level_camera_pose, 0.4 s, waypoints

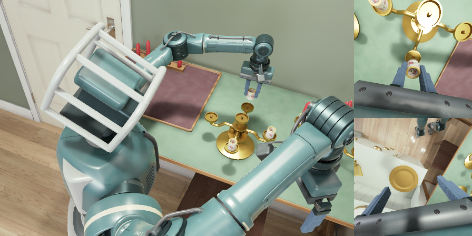R 247 567 355, 0 100 0, -20 0 98, 110. L 319 855 986, -1 100 -1, -94 0 33, 28. Base. Camera 1040, 3 71 70, 100 -4 0
R562642339500600500480500598110 L580714497499600499406500533028 B500500500

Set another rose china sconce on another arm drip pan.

L580723497499600498406499533024
